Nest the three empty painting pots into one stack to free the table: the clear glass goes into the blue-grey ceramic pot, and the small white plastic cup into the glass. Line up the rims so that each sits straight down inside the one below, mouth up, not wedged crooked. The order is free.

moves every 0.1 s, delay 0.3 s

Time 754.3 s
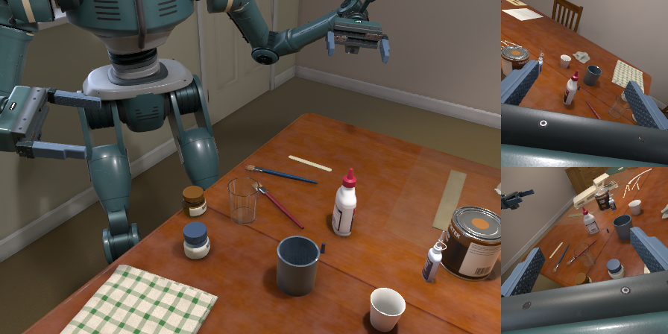C535 R435584400598518509505521402110e359616454 L560580474488516402401491511110e513608567

hold
R500502500 L500503500
R500509500e500509500 L500509500e500509500
R500518500e500518500 L500517500e500518500
R500524500e500523501 L500524500e500523500
R500525500e500523502 L500525500e498523500
R500525500e500522502 L500525500e498523500
R500523500e500522500 L500523500e500522500
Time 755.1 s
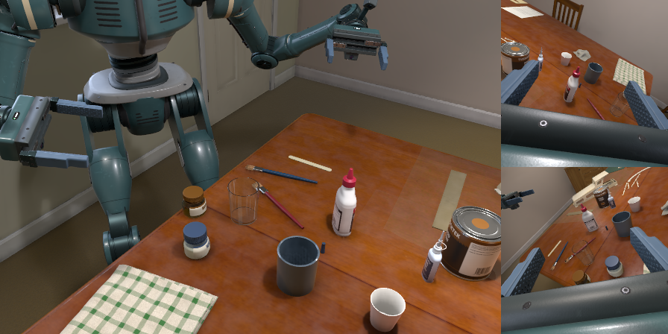C535 R435591400598518509505521402110e359622454 L560587474488516402401491511110e512614567

R500522500e500522500 L500522500e500522500
R500519500e500521498 L500519500e502521500
R500512500e500518496 L500512500e504517501
R500504500 L500504500
hold
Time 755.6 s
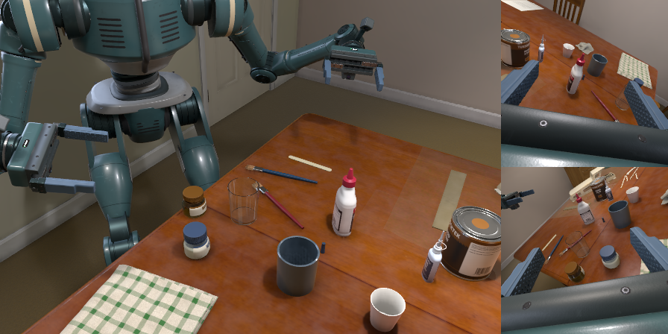C535 R435602400598518509505521402110e359632455 L560598474488516402401491511110e512623567

hold
hold
hold
L500501490501499500500
L499501479503498500500
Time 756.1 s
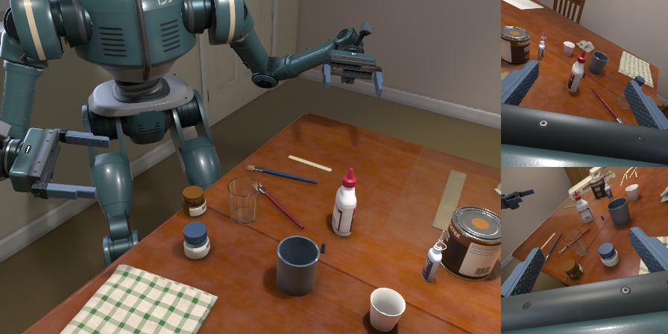C535 R435604400598518509505521402110e359636454 L560600474488516402401491511110e513628567

L499501465504496500500
L499502455505494500500
L499503447506494500500
L499503444507493500472
L499504443507493500500
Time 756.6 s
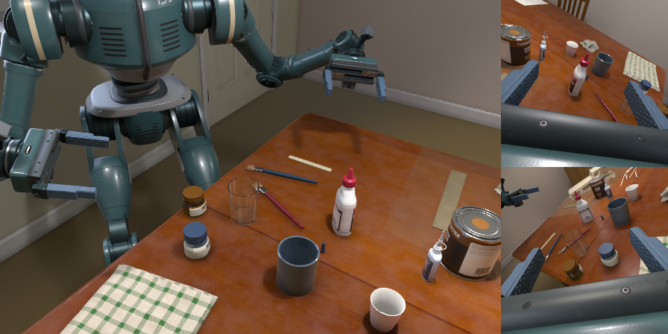C535 R435604400598518509505521402110e359636454 L559600464492521402401491507110e517626565

L499504444507493500500e530497457
L500504448506494500500e507520434
L500503451506494500500e487532419
L498504450506494500500e479527415
L498505446507493500500e478515418
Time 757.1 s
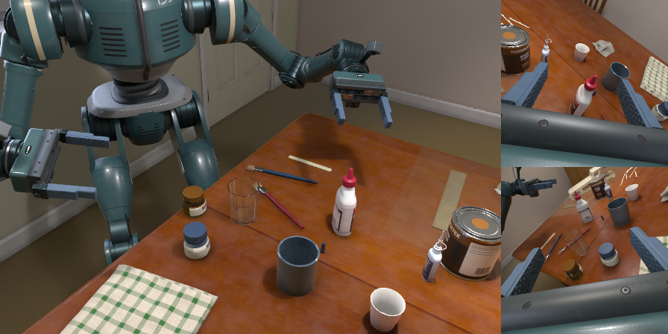C535 R435604400598518509505521402110e359636454 L559602435503533405401491494084e535621552

L498505443507493500500e477504422
L498504442507493500500e473495425
L498507443507493500500e468490429
L498511445507493500500e465486435
L498518446508493500500e463482442
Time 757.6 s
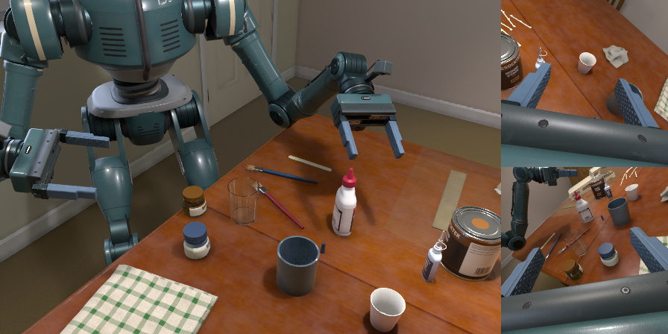C535 R435604400598518509505521402110e359636454 L558605407513543411402492481082e525631510

L498524448508492500500e463478449
L499532452508492500500e464476458
L499539457508492500500e469475465
L499543463507493499500e479477473
L499543470506494499500e488479480
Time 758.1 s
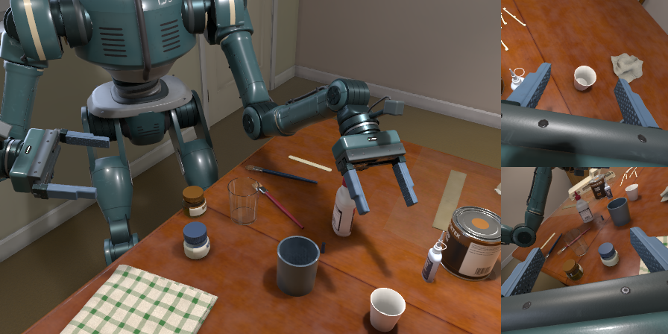C535 R435604400598518509505521402110e359636454 L557613379524555420405495468082e508623477

L500537479505495500500e495482485
L499528486504496500500
L500518492
hold
R500500500 L501502500
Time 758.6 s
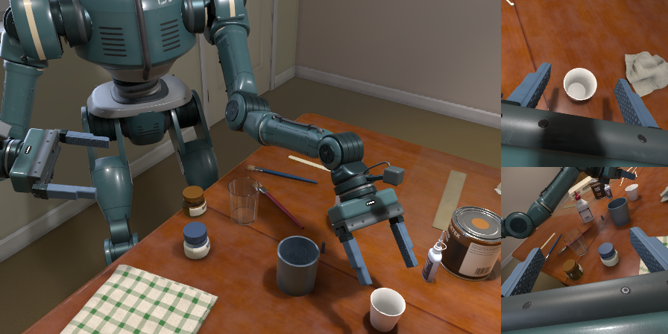C535 R435604400598518509505521402110e359636454 L556633361533564430410500457082e498610463

hold
hold
hold
L501507498
L503513496
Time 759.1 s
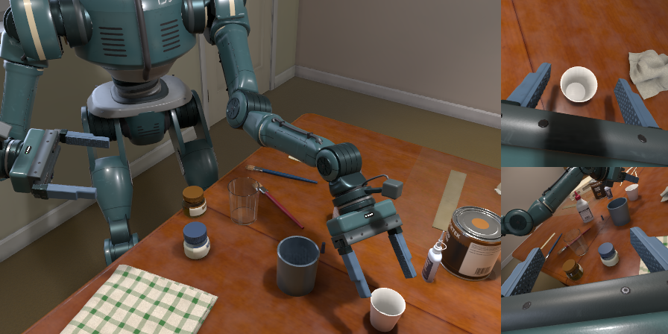C535 R435604400598518509505521402110e359636454 L557635361533564431410500457082e499609462

L504517495
L504518495500499500497e505491496
L503517495e505490495
L501513495e506492497
L502507498500500500497
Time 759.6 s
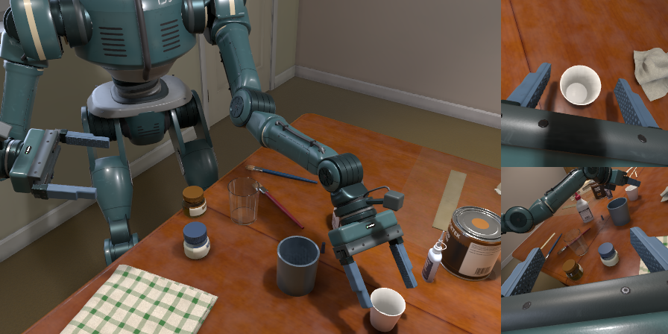C535 R435604400598518509505521402110e359636454 L558641359533564431410500456082e501608462

hold
L500500500500500500497
hold
L500501500500500500497
hold
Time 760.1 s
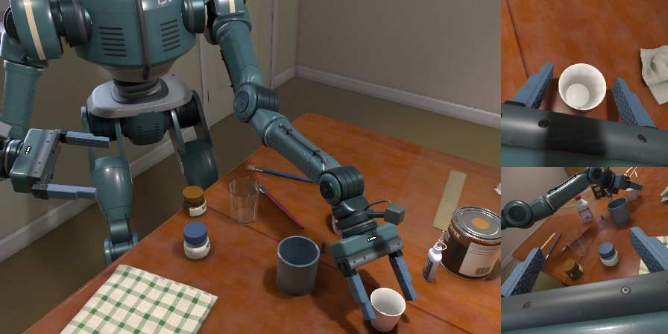C535 R435604400598518509505521402110e359636454 L559645357534564431410500456073e503605461

L500500501500500500497
hold
L500500500500500500497
hold
L500500500500500500497
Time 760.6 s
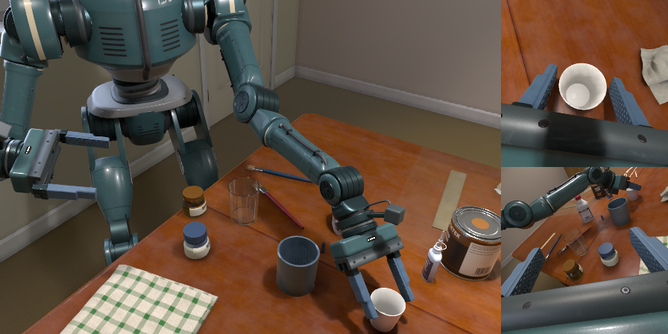C535 R435604400598518509505521402110e359636454 L559645358534564431410500456067e503605461

L500500500
L500500500500500500497
hold
L500500500500500500497
hold
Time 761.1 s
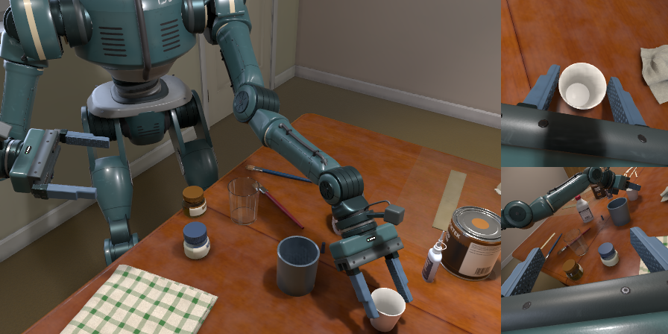C535 R435604400598518509505521402110e359636454 L559645357534564431410500456058e503605461

L500500500501500500497
hold
hold
hold
hold
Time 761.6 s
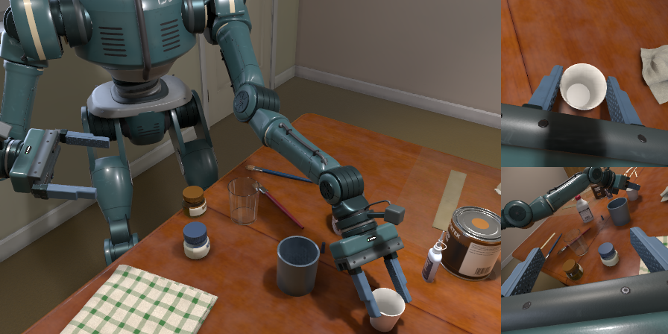C535 R435604400598518509505521402110e359636454 L559645357534564431410500456054e503604461

L500491500
L499480500500501500500
L495465503499502500500
L491456507500504500500
L484452513500508500500
L478452518500512500500
L472459527500514501500
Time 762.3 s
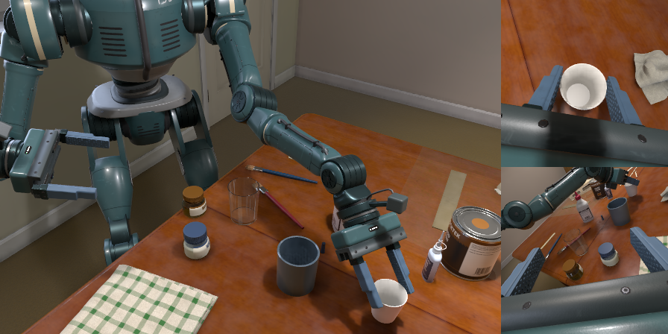C535 R435604400598518509505521402110e359636454 L558637358533564431410500457054e501605460

L470465533500514501500
L470478541500514500500e487524515
L470488547500514500500e493530522
L471497550501514500500e498532527
L472499551501514500500e500529528
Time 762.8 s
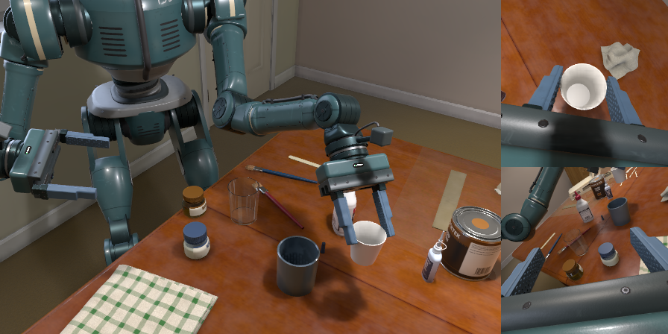C535 R435604400598518509505521402110e359636454 L544613372516564425402500478054e489613464

L477501553500515501500e501525526
L484501555500515501500e509523527
L496501556501514501500e520520527
L505503557501514500500e523516525
L509511555500515500500e524516530
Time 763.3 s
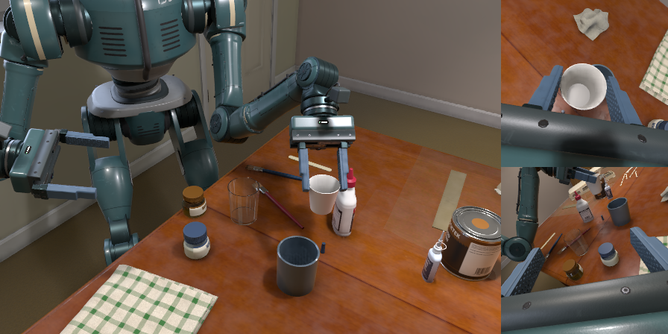C535 R435604400598518509505521402110e359636454 L532611396499564423400500501054e488626475

L507521551500516501500e527519544
L503535543501515501500e525522558
L497545536501514500500e518521566
L493549529500513500500e513516568
L492546524500512501500e511508563
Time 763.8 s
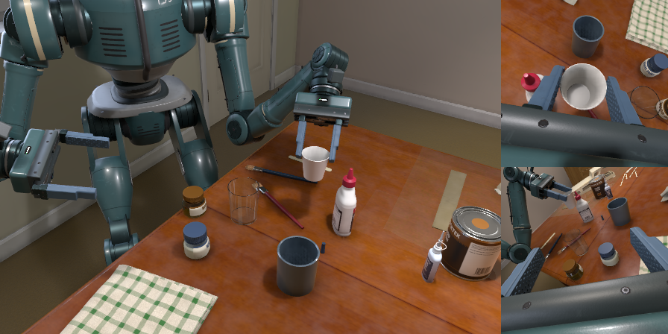C535 R435604400598518509505521402110e359636454 L532616425480564426404500527054e499635492

L495540515500508501500e508502547
L498531507e501501527
L500522502500501500500e496501512
L500515500500500500524
L500508500
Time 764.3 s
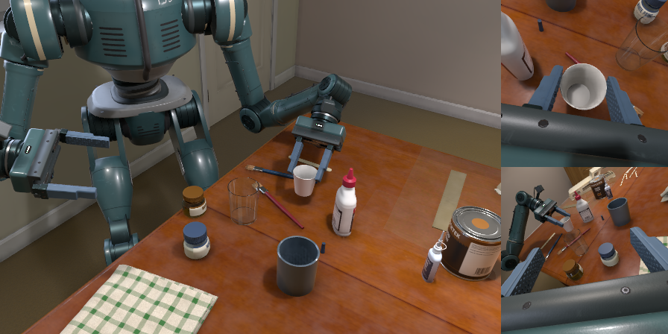C535 R435604400598518509505521402110e359636454 L530639439464564432412500547054e506642523

hold
hold
hold
hold
hold
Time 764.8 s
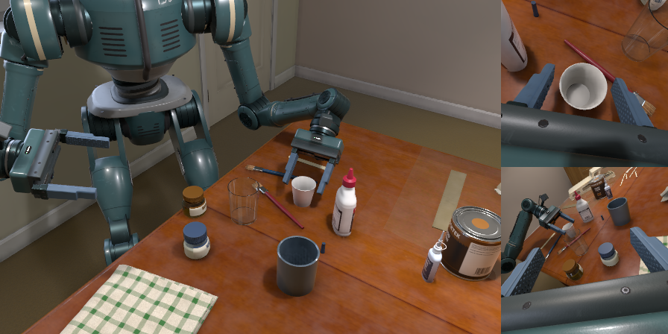C535 R435604400598518509505521402110e359636454 L530646439463564432412500548078e504643527

hold
L500491500
L500482500501500500500
L500478500504501498500
L500479500507502496460e525492495
L501487500510502493460e534488500
L500496501513503491460e537485502
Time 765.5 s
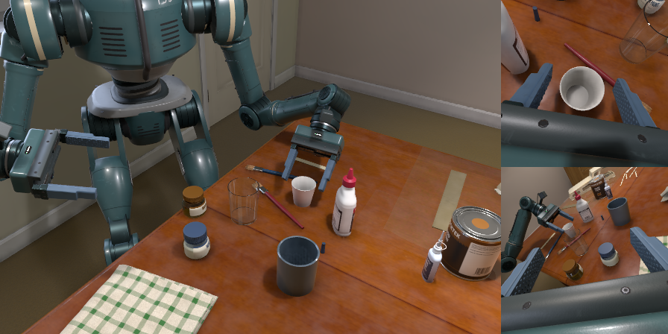C535 R435604400598518509505521402110e359636454 L530642439464564433412500547078e505642526

L500502501515503491460e536482500
L501502501515503490460e535479497
L501502502515503490467e534478494
L501501502515503491500e532477490
L501501502515503491500e529476487
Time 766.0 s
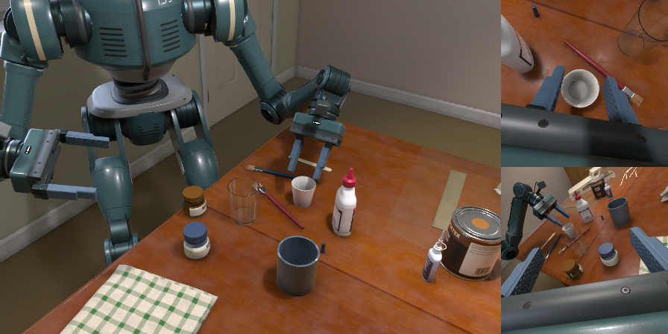C535 R435604400598518509505521402110e359636454 L530637439470580449414501551046e522636525

L501500502515503491500e525476484
L501500503515503490500e521477482
L502500502515503490500e518478480
L502499502514503491500e515479481
L501499502512503493500e510483483
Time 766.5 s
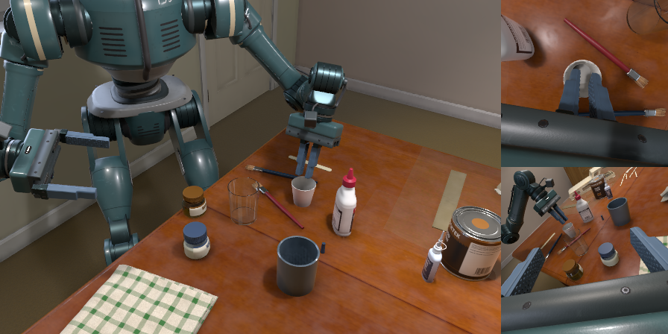C535 R435604400598518509505521402110e359636454 L530637440484595475417501556013e538624519

L501499501509502495500e508486487
L500500500506501497500e507489492
L500500500
hold
hold
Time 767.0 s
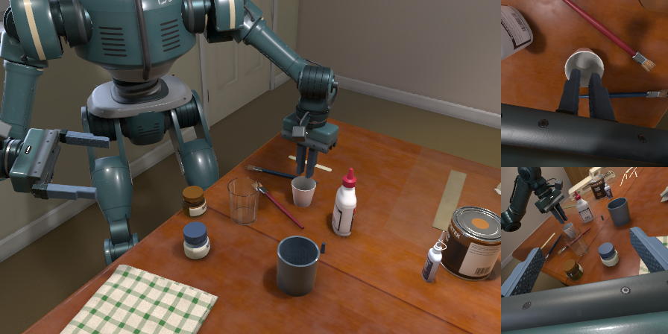C535 R435604400598518509505521402110e359636454 L531637441498600498420500560013e545614510

L500507501e503497504
L500514501e506494508
L500519502500500499500e504497508
L500520501
L499518500
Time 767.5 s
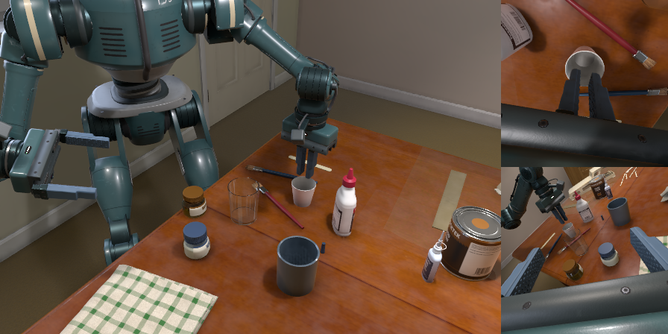C535 R435604400598518509505521402110e359636454 L531638441499600500420499560013e546612510

L499514500500500500510
L499508500
hold
hold
hold
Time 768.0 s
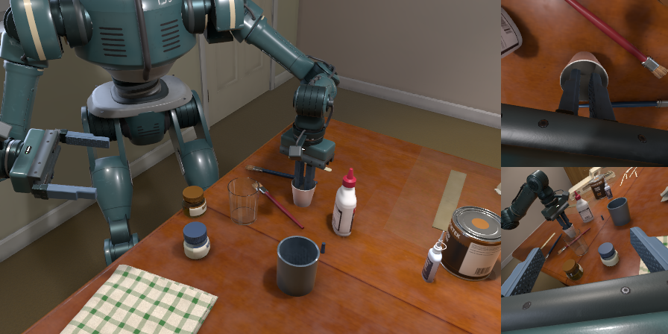C535 R435604400598518509505521402110e359636454 L531647442500600500420500560014e546612513

hold
L500492500
L500482500
L499469499500502500500e509484493
L496460498500504500500e515472489
L492453496500506500500e516465485
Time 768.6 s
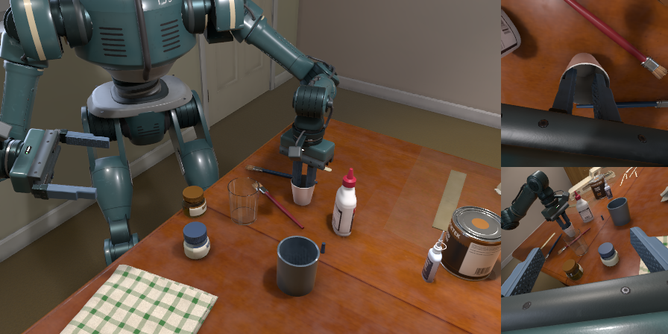C535 R435604400598518509505521402110e359636454 L531645442500600500420500560022e547612512

L486453494500508501500e513464481
L474460490500510501500e507467475
L463472486500511500500e501471469
L455487483500511500500e495476466
L453499482500510500500e492480467
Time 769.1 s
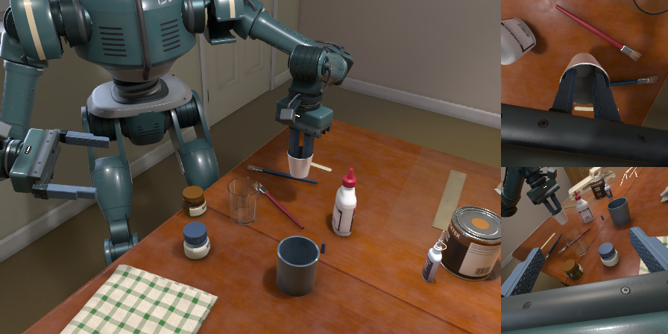C535 R435604400598518509505521402110e359636454 L526624440500600500427500568022e552599506

L456505484500509501500e490483470
L462506486500507501500e489485473
L472505489500505500500e490492480
L481504493500504500500e492499487
L491502497e496500494
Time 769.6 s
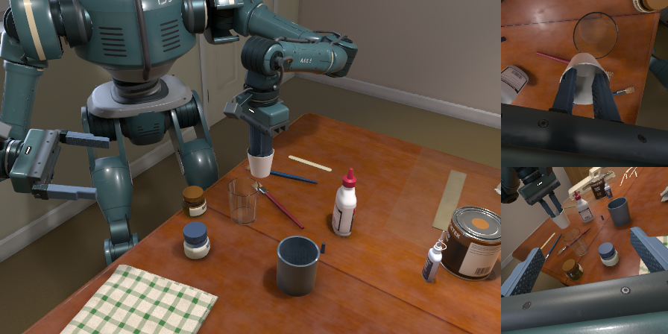C535 R435604400598518509505521402110e359636454 L503620432500600500440500580022e550586489

L497501499
hold
L500500500
L501501500
L501508498
L500516497
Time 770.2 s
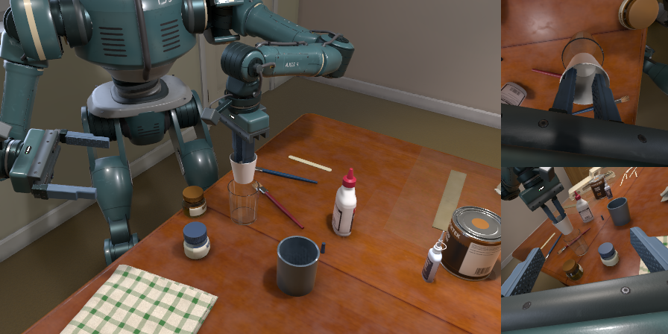C535 R435604400598518509505521402110e359636454 L496622429500600500444500583022e546584482

L500525498
L500530499
L500533500
L500532500
L500527500
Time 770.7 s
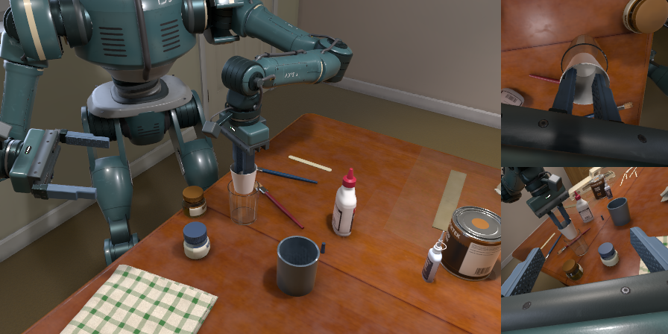C535 R435604400598518509505521402110e359636454 L497630428500600501444500583022e546587483

L500521500
L499515500
L499511500
L500506501
hold
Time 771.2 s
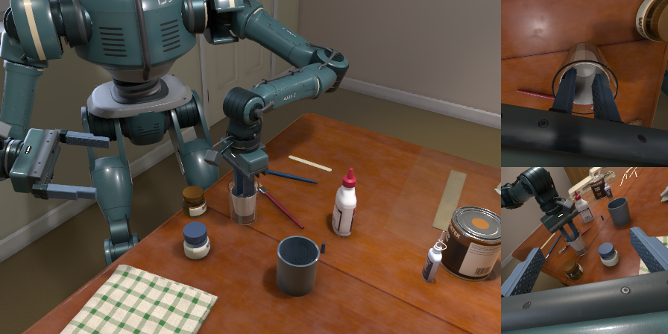C535 R435604400598518509505521402110e359636454 L497644428500600501444500583022e545594485

hold
L500500500500500500490
hold
hold
hold
hold
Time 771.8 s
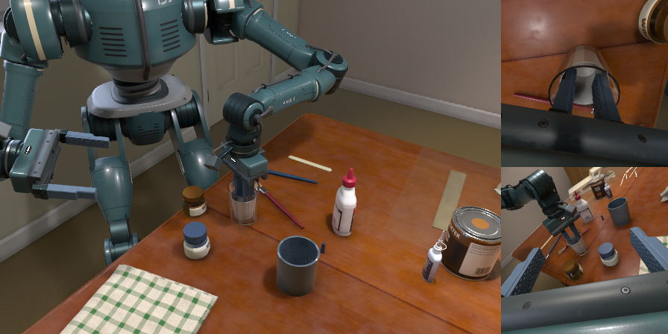C535 R435604400598518509505521402110e359636454 L497646428500600500444500583021e545595486

hold
L500491500
L500480499
L500468499499500501500e505485498
L500464500497499502540e507483501
L500475500494496506540
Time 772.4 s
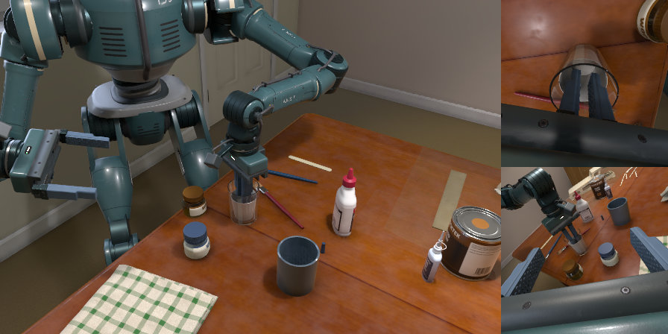C535 R435604400598518509505521402110e359636454 L497644428500600500444500583012e545595486

L499490500490494510540
L499499501488493512540
L499500500487493513540
L499500500487493513540e508519534
L500499500487493513540e503525535
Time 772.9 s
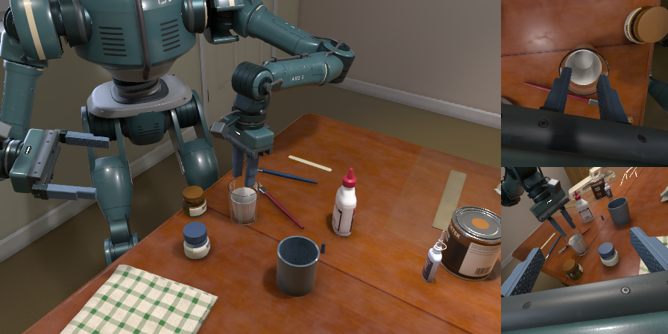C535 R435604400598518509505521402110e359636454 L496632428490599489439503579038e549590489

L500499500487493512534e501524535
L500498500487493512500e501519535
L500499500487493513500e500516536
L500498500487493513500e499512535
L500498500488493512500
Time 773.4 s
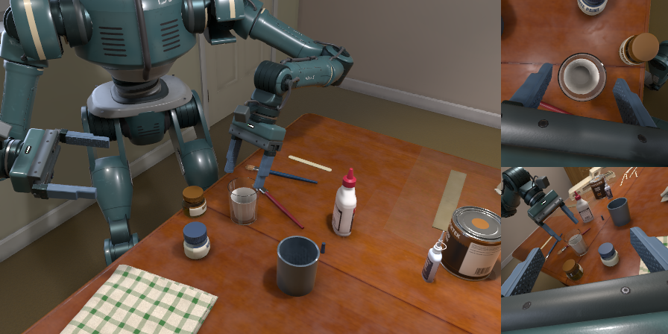C535 R435604400598518509505521402110e359636454 L496631428471589464429505570083e553599507

L500498501488493512500e498507533
L501498501488494511500
L501498501489495510500
L501498500492496508500
L500498500495497505500
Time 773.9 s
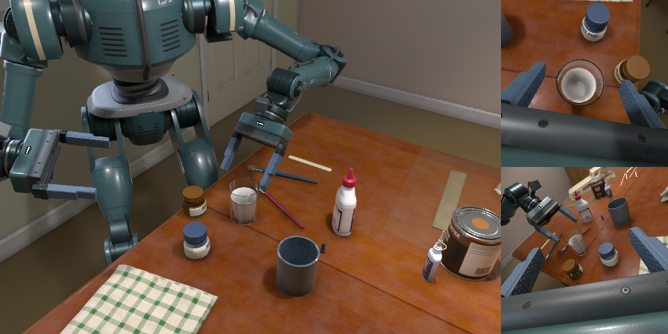C535 R435604400598518509505521402110e359636454 L496630429458568440419502558095e552605528

L500499500
L500500500499499501500
hold
hold
L499507497
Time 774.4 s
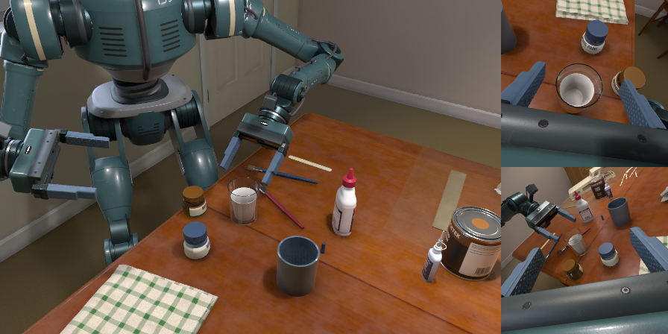C535 R435604400598518509505521402110e359636454 L496629429456559432416500555095e552605534

L497514494500500500496
L496517494e491515495
L496514495500500500496e490516497
L498509497e493511498
L499503499500500500496e496505499
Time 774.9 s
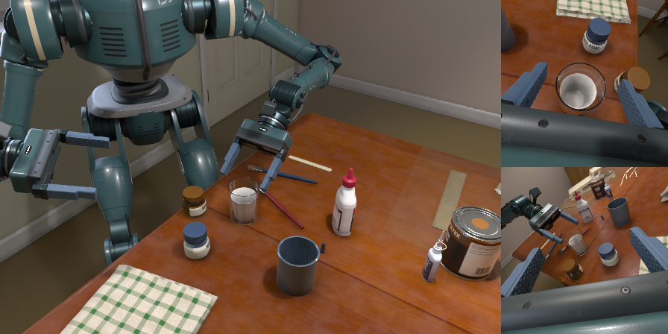C535 R435604400598518509505521402110e359636454 L496633427456558432416500554091e551607533

hold
L500500500500500500496
hold
L500500500500500500496
hold
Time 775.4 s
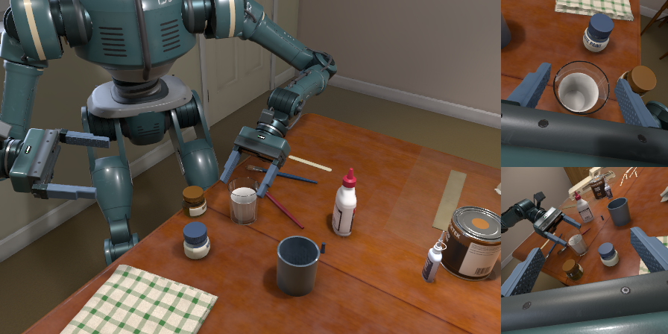C535 R435604400598518509505521402110e359636454 L495636426456558432416500554079e548612533

L500500500500500500496
hold
L500500500500500500496
hold
L500500500500500500496
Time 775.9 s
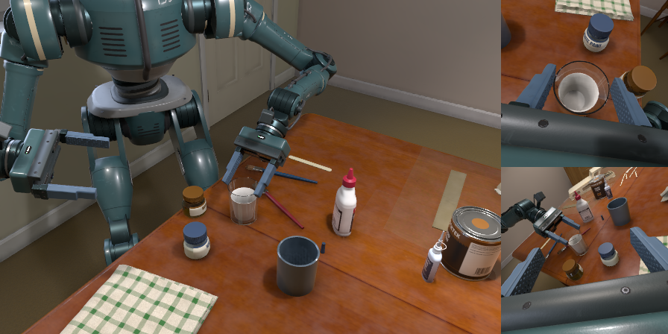C535 R435604400598518509505521402110e359636454 L495636426456558432416500554071e548612533

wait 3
L500491500e498503499
L501481499e496506497
L502467496500498500500e493511491
L503458492499496500500e482524483
L507454486499492500500e462542469
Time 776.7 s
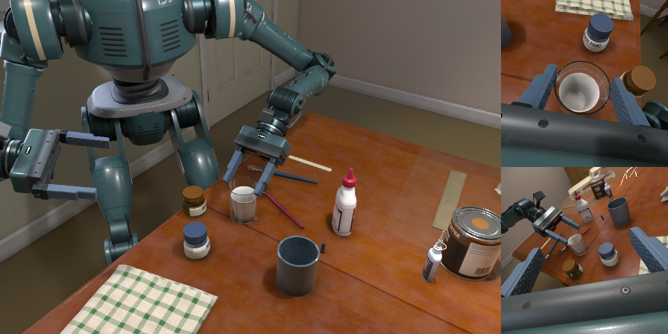C535 R435604400598518509505521402110e359636454 L495633426456559432416500554068e547613532

L511455481499489500500e446548453
L517463472499487501500e447535443
L521472462499486501500e457518442
L525484455500486500500e463507446
L526494452500486500500e462502452
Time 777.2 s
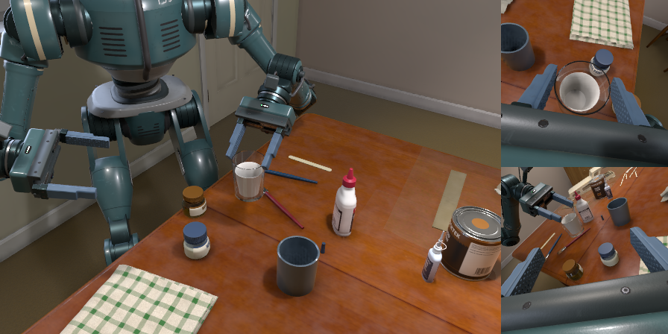C535 R435604400598518509505521402110e359636454 L499614420465559428410500544068e534627520

L527500451499486500500e461499457
L526503452499487500500e462495459
L524504456499488500500e466491463
L521504461500489499500e470489468
L517502470500492499500e476489475
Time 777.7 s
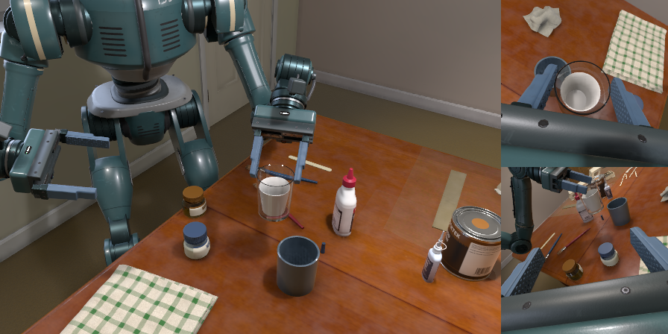C535 R435604400598518509505521402110e359636454 L512609396483559421402500520068e513632493

L511501480499494500500e481491482
L506499489499497500500e488495490
hold
hold
hold
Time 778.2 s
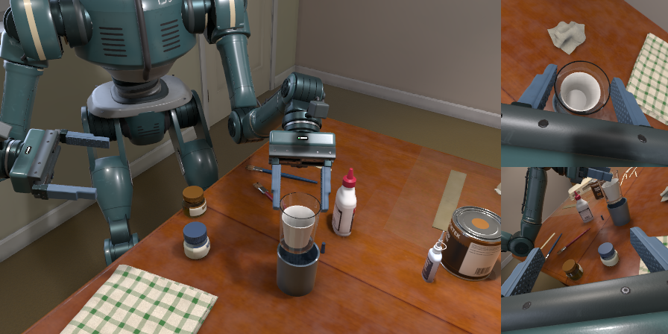C535 R435604400598518509505521402110e359636454 L521612380495559419400499505068e498627478

hold
L501507500
L502516501
L501526501
L500530501
L499531501
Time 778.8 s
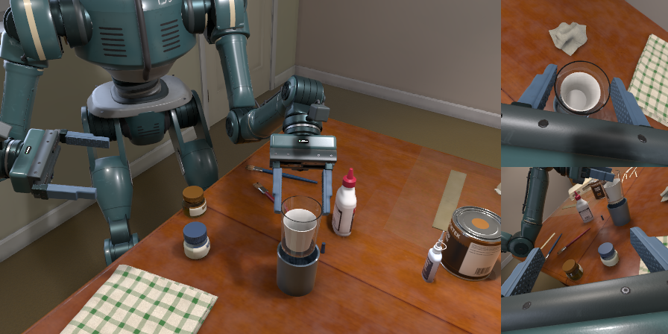C535 R435604400598518509505521402110e359636454 L522615379496559419400500505068e497627478

L500529501
L500522501
L500515501
L499510500
L499509500e501503505
